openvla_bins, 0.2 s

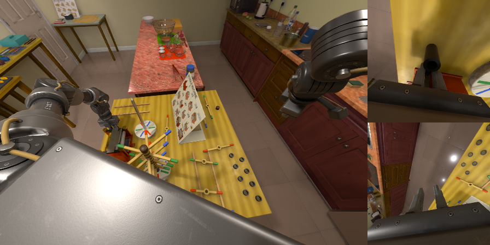R 392 -44 457, 42 28 86, -60 80 3, 26. L -482 60 861, 5 74 67, 99 -13 7, 18. Base. Head 22 54. Camera 763, 0 -59 -81

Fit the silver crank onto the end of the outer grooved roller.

128 128 128 128 128 128 60 127 128 129 128 128 128 78 128 128 128 128 128
